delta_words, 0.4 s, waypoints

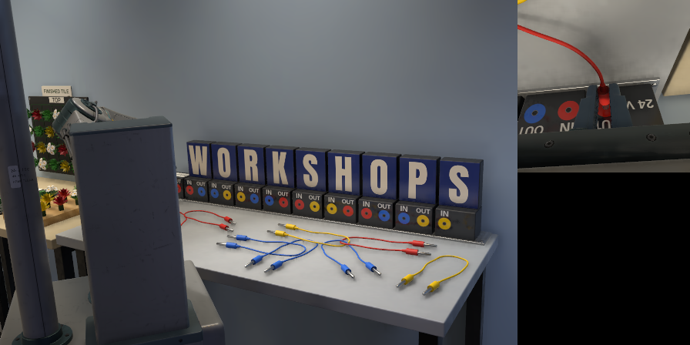R -310 441 1699, 24 89 39, -84 -1 55, 12. Base. Camera 1371, -1 23 97, 100 5 0

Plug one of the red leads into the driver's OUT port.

R right 11 up 1 away 15 tipaway 0 close 12 B500500501
